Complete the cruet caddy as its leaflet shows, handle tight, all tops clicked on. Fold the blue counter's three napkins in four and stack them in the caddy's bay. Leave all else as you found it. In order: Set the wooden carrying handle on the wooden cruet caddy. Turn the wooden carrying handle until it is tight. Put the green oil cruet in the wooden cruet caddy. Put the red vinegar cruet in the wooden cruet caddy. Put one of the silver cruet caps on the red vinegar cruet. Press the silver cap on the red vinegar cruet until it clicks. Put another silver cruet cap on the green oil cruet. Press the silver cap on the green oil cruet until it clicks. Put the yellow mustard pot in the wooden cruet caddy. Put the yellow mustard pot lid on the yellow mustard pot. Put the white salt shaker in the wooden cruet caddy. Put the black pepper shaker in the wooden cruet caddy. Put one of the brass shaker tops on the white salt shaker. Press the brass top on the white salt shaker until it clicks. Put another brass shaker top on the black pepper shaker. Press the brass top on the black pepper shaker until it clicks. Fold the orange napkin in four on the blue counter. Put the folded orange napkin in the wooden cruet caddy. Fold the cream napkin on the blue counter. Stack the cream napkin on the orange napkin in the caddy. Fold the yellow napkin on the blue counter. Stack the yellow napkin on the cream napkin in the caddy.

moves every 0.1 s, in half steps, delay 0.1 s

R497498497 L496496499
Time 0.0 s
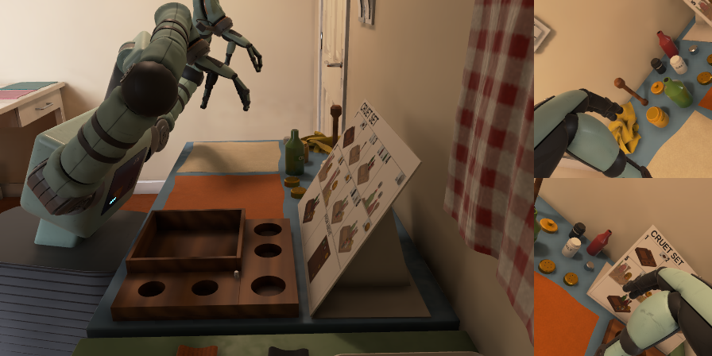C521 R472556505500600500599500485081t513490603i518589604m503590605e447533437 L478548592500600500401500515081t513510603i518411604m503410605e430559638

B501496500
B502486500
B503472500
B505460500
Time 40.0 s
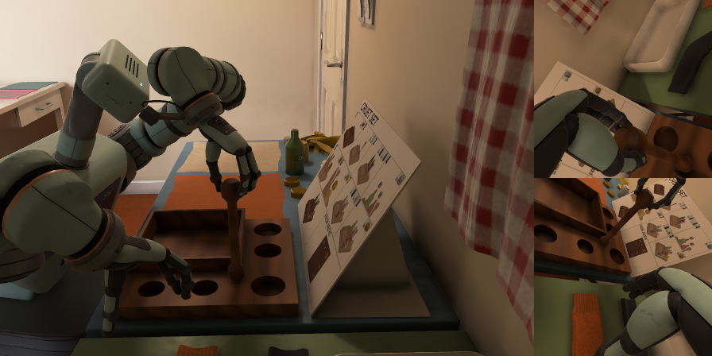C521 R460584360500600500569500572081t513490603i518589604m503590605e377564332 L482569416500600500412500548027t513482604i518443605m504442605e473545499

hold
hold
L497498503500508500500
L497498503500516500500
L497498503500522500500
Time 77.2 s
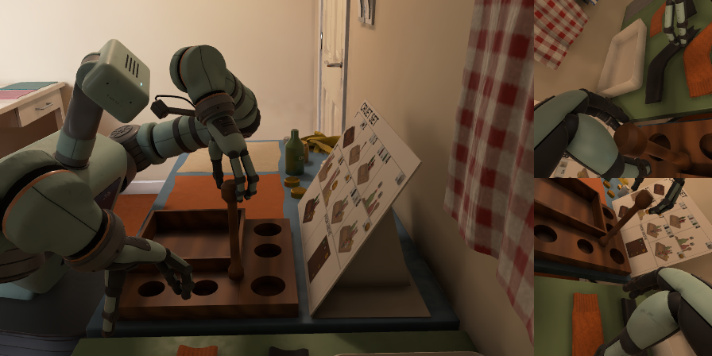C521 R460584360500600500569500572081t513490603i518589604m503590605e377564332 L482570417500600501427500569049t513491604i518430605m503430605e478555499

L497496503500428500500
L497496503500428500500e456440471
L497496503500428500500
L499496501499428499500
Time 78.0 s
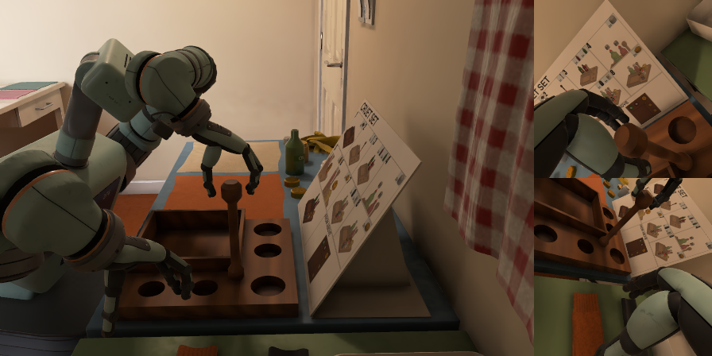C521 R460584360500600500569500572081t513490603i518589604m503590605e377564332 L482570417500600500405500469049t513491604i518430605m503430605e455532484

hold
L497496503500498500500
hold
hold
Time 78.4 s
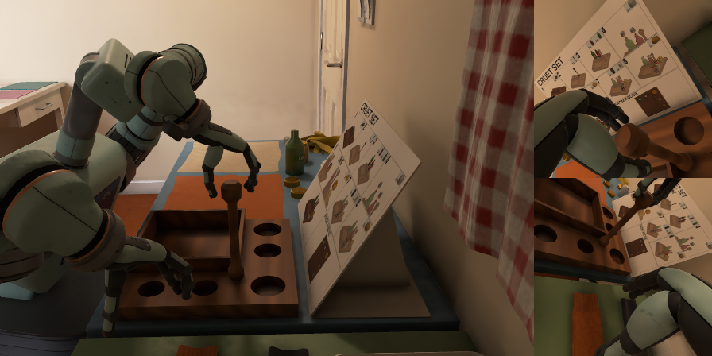C521 R460584360500600499569500572081t513490603i518589604m503590605e377564332 L482570417500600500408500460049t513491604i518430605m503430605e454531482

Lt500494500i500505500m501505500
hold
Li500505500m500505500
Lt500496500i500505500m500505500
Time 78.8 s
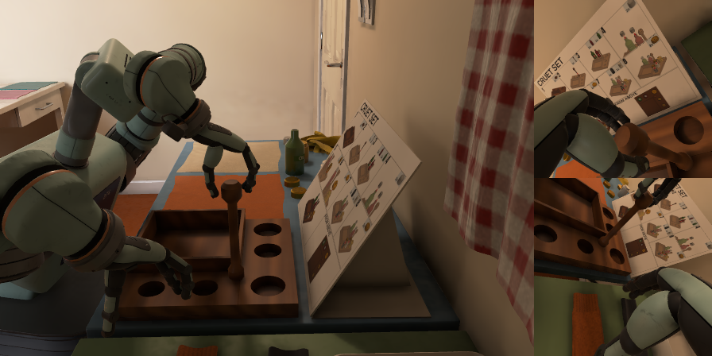C521 R460584360500600500569500572081t513490603i518589604m503590605e377564332 L482570417500600500408500460039t513486604i518435605m504435605e454531482

Lt500496500i500505500m500505500
Li500505500m500505500
Lt500496500i500505500m500505500
Lt500496500i499500500m500505500
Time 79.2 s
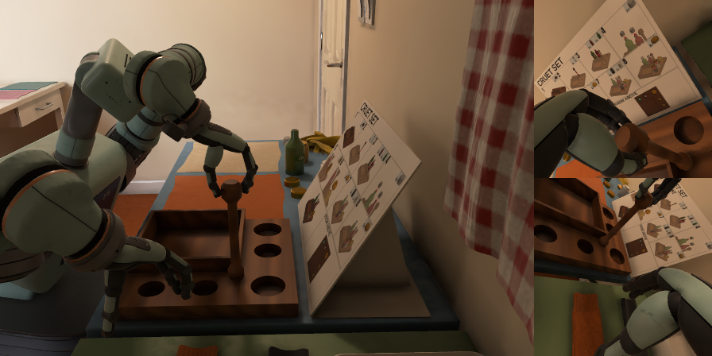C521 R460584360500600500569500572081t513490603i518589604m503590605e377564332 L482570417500600500408500460031t513483604i518439606m503440605e454531482

Lt500501500m500505500
Lt500497499i499504499m500501499
Lt501489498i500510498m500503499
Lt501484496i500512497m500504498
hold
Lt501485496i500511497m500505498
hold
Lt501485496i499512497
Lt501484496
L497498503500504500500m500505498
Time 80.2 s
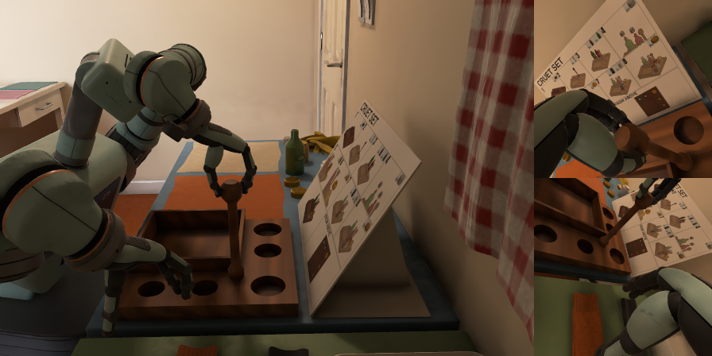C521 R460584360500600500569500572081t513490603i518589604m503590605e377564332 L482570417500600500408500460027t513481604i518441605m503442605e454531482

L497500503500510500500t501483496i499513497
L497500503500518500500e526518511
L497498503499526499500t501480495i500514496m501506498
L499500501500538500500t501480494i500516496m501507498
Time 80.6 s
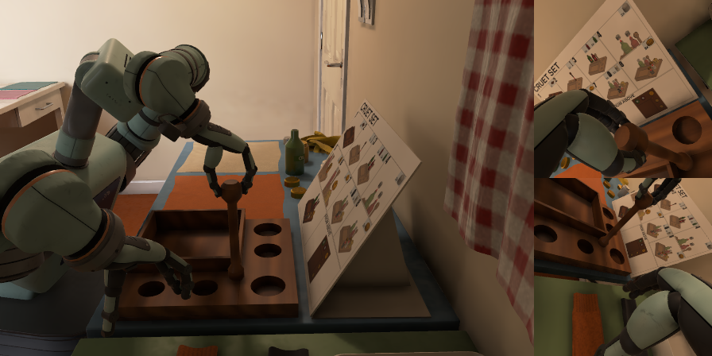C521 R460584360500600500569500572081t513490603i518589604m503590605e377564332 L482570417500600500405500470027t513481604i517440605m503442605e458533486

L499500501500554500500
L497500503500562500500e563554536
L497500503500566500500
L499500501499566501500
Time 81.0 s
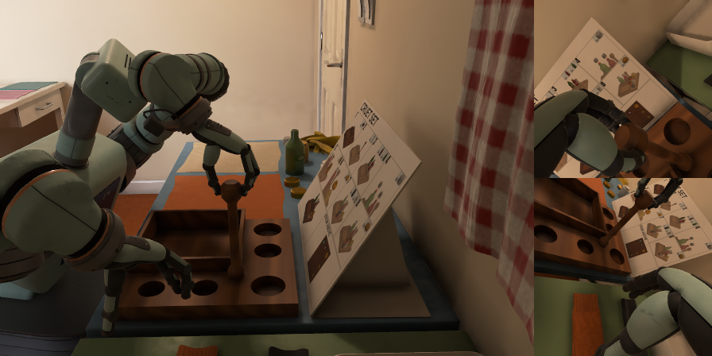C521 R460584360500600500569500572081t513490603i518589604m503590605e377564332 L482570417500600500401500511027t513480604i519441605m503442605e469543493

L499500501499566501500
L497500503500566500500
L497500503500566500500e537580505
L497500503501568501500
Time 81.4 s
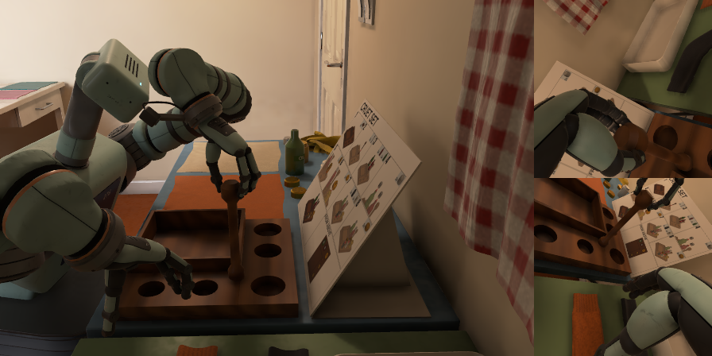C521 R460584360500600500569500572081t513490603i518589604m503590605e377564332 L482570417500600500418500557027t513480604i519441605m503442605e479557498

L496500501500568500500
L496500501500566500500
L497498503500566500500
L497498503500566500500e504552482
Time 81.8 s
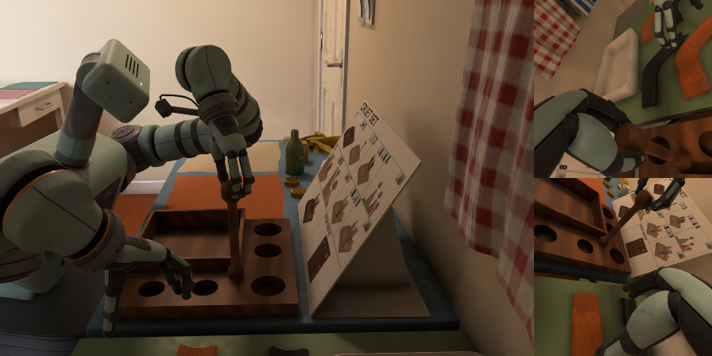C521 R460584360500600500569500572081t513490603i518589604m503590605e377564332 L482570417500600500456500590027t513480604i519441605m503442605e482570497

L496500501500566500500
L496498501501566501500
L497498503501566501500
L497500503500566500500
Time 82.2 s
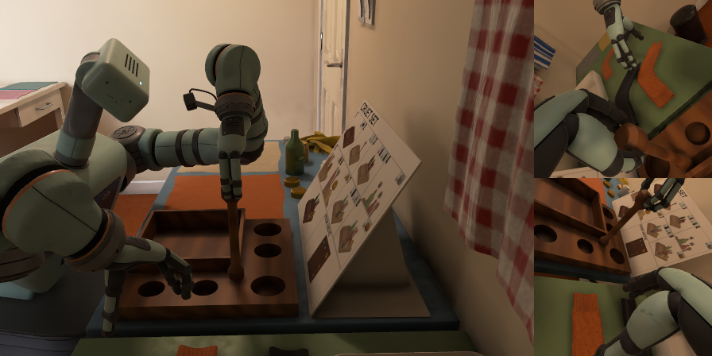C521 R460584360500600499569500572081t513490603i518589604m503590605e377564332 L482570417500600500505500600027t512481604i518441605m503442605e481575492

L497498503500566500500e487506465
L497498503500566500500
L497498503500566500500
L496498504500560500500
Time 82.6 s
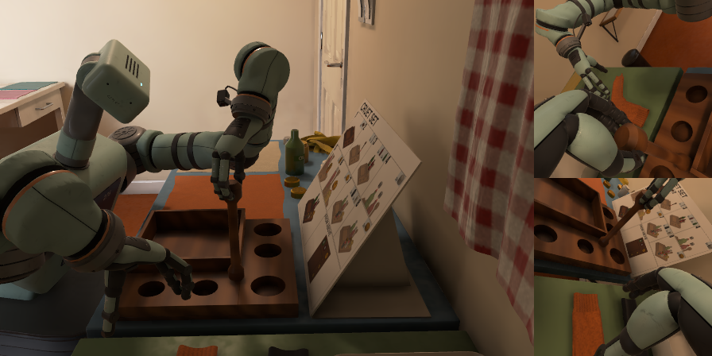C521 R460584360500600500569500572081t513490603i518589604m503590605e377564332 L482570417500600500553500585027t512481604i519441605m503442605e478574485

L497498503500546500500e483466483
L497498503500528497500
L496498504500512497500
hold
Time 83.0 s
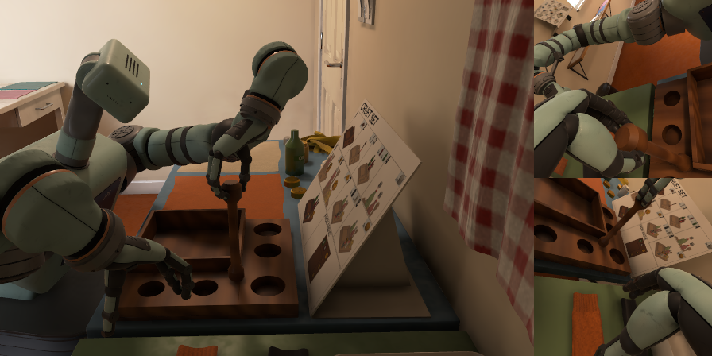C521 R460584360500600500569500572081t513490603i518589604m503590605e377564332 L482570417500600499576500565027t512481604i519441605m503443605e476568483

L499498504
hold
Lt502488498i499508498m500504499
Lt500499500i500501500m500501500
Lt500501500i500499500m500499500
Lt500501500i500499500m500498500
Lt500502500i500498500m500498500
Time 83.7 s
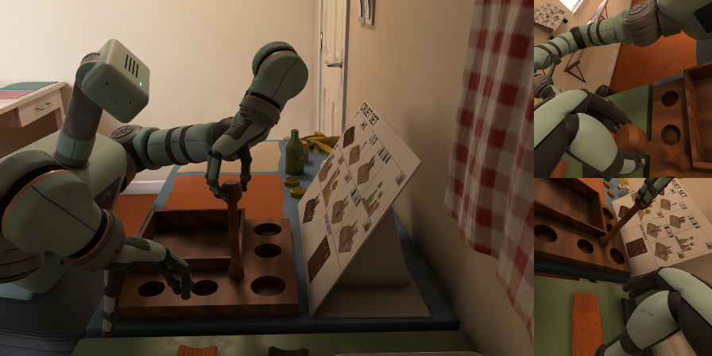C521 R460584360500600500569500572081t513490603i518589604m503590605e377564332 L482570417500600500576500565031t512483604i518439606m503440605e476568483

Lt500502500i500498500m500497500
Lt501507500i500491500m500491500
Lt501507500m500491500
hold
Li499498500
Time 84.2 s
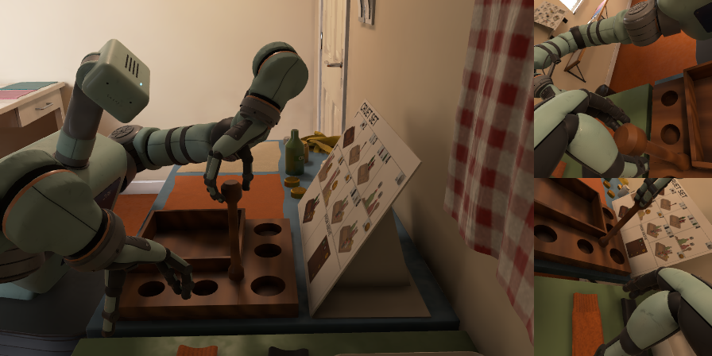C521 R460584360500600500569500572081t513490603i518589604m503590605e377564332 L482570417500600500576500565046t513490604i519431606m503431605e476568483

hold
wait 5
L497496503500498500500e494512486
L497496503500490500500e500514494
L497496503500482500500e507508510
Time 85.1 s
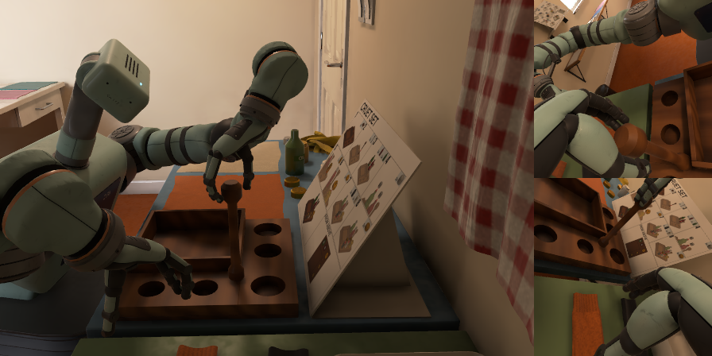C521 R460584360500600500569500572081t513490603i518589604m503590605e377564332 L482570417500600500575500566048t513491604i518431606m503431605e476570482

L497496503500472500500
L497496503500464500500
L499498504500450500500
L499496504500436500500
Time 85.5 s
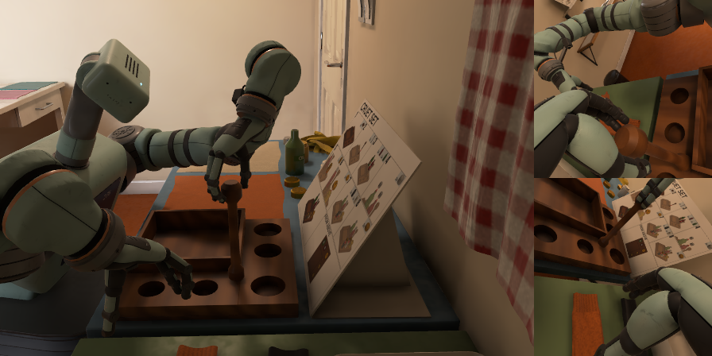C521 R460584360500600500569500572081t513490603i518589604m503590605e377564332 L482570417500600500557500582048t513491604i518431606m503431605e479573487

L497498503499430501500
L497496503497430500500
L499496501500430500500e507496524
L499496501500428500500
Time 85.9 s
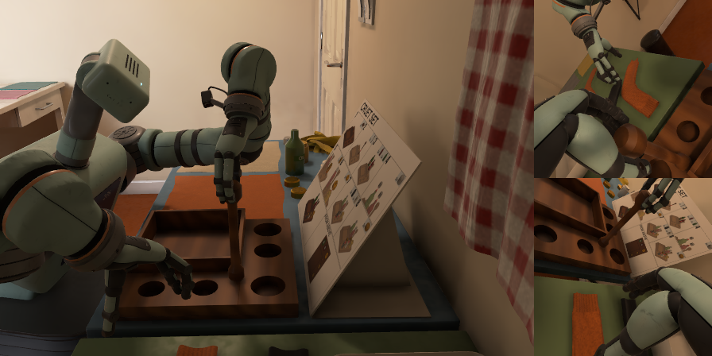C521 R460584360500600500569500572081t513490603i518589604m503590605e377564332 L482570417500600500506500600048t513491604i518431606m503431605e482573495

L497498503500428500500
L497498503500430500500
L497496503499430501500
L497496503499428501500e486448503
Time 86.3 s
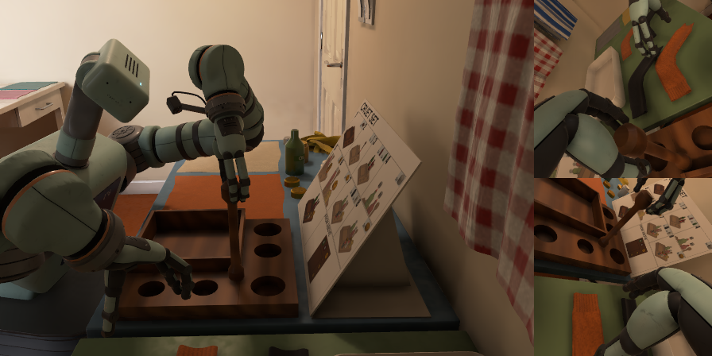C521 R460584360500600500569500572081t513490603i518589604m503590605e377564332 L482570417500600500453500588048t513491604i518431606m503431605e481564499

L497496503500428500500
L497496503500430500500
L499496501499430499500
L499496501499428499500
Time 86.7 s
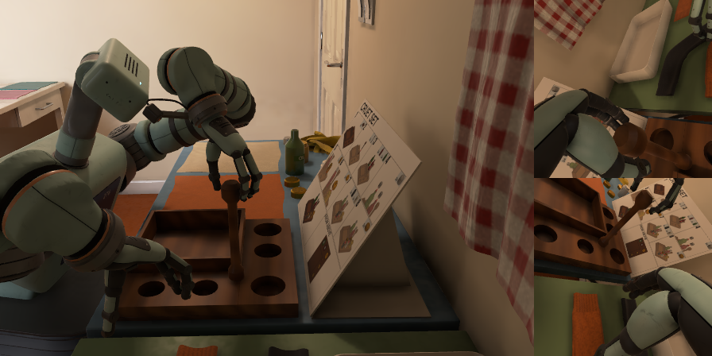C521 R460584360500600500569500572081t513490603i518589604m503590605e377564332 L482570417500600500414500551048t513491604i518431606m503431605e475549498

L497496503500428500500e453444465
L497494503500428500500
L499496501500428500500
L499496501500432500500
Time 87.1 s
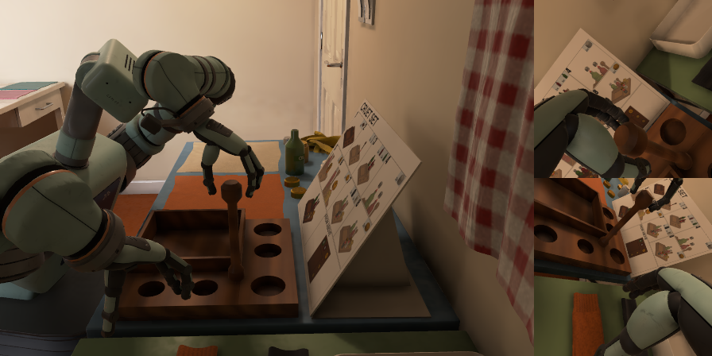C521 R460584360500600500569500572081t513490603i518589604m503590605e377564332 L482570417499600500400499498048t513491604i518431606m503431605e462535489

L497496503499446499500
L497496503499460499500e473496465
L497498503500480500500
L499498504501494499500
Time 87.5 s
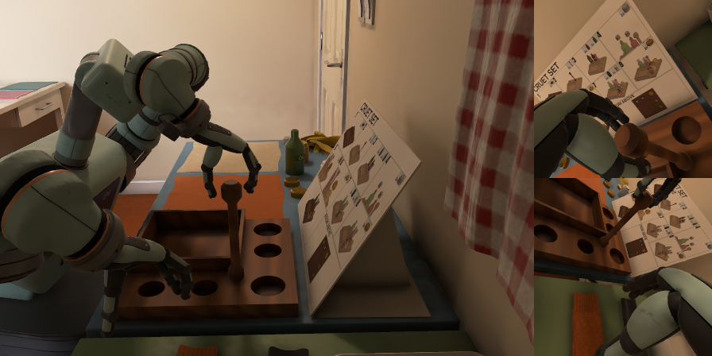C521 R460584360500600500569500572081t513490603i518589604m503590605e377564332 L482570417500600500408499461048t513491604i518431606m503431605e454532483

hold
hold
L497496500t500496500i500502500m500503500
Lt500494500i500504500m500505500
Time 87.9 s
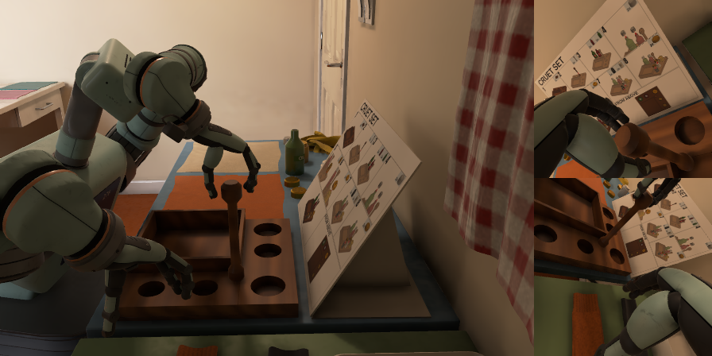C521 R460584360500600500569500572081t513490603i518589604m503590605e377564332 L482570417500600500408500460048t513491604i518431606m503431605e454532482

hold
Lt500495500i500505500m500505500
Lt500496500i500506500m500505500
Li500506500m500505500
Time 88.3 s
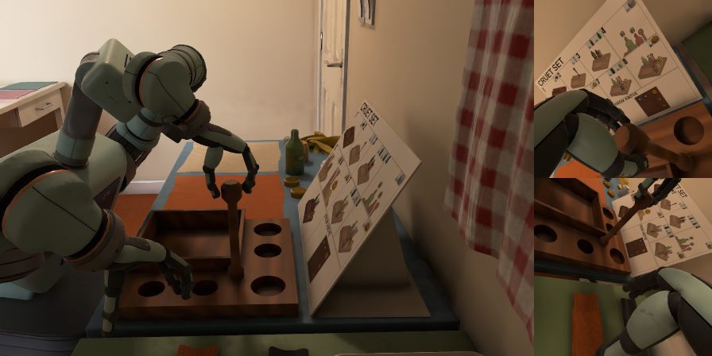C521 R460584360500600500569500572081t513490603i518589604m503590605e377564332 L482570417500600500408500460036t513485604i518435606m503436605e454532482

Lt500497500i500506500m500505500
Lt500496500i500507500m500505500
Lt500501500i500502499m500505500
Lt500496499i500505498m500501499
Lt501487497i500510497m501503498
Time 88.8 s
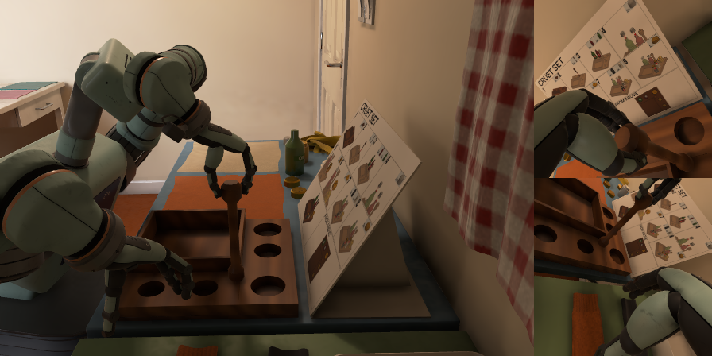C521 R460584360500600500569500572081t513490603i518589604m503590605e377564332 L482570417500600500408500460029t513483604i518441605m503442605e454532482

Lt502479494i500515496m501505497
L497496503t502482495i499513496
Li499514497
Lt501483496
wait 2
L497498503500508500500
L497500503500518500500
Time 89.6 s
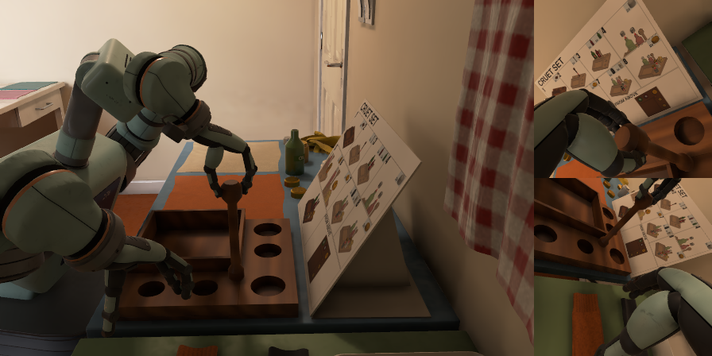C521 R460584360500600500569500572081t513490603i518589604m503590605e377564332 L482570417500600500408500461027t513481604i518441606m504442605e455532483

L497500503499524501500
L497500503499532501500t502481495i499514496m500506499
L497500503500548500500t502479494i499516495e550536529
L497500503500560500500
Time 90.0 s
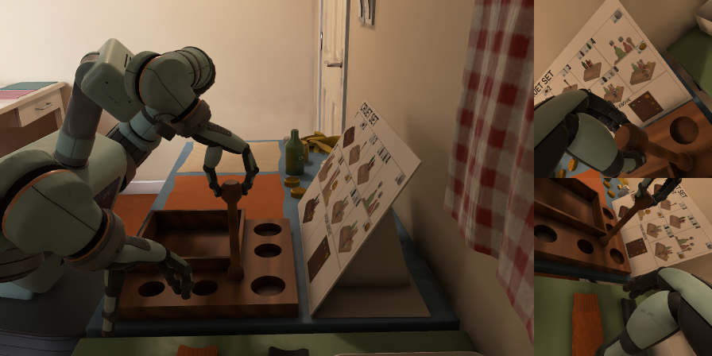C521 R460584360500600500569500572081t513490603i518589604m503590605e377564332 L482570417500600500402500482027t513481604i518441606m504442605e462536489

L497500503500564500500
L497500503500566500500m500506498e558566529
L496500501500566500500
L497500503500566503500
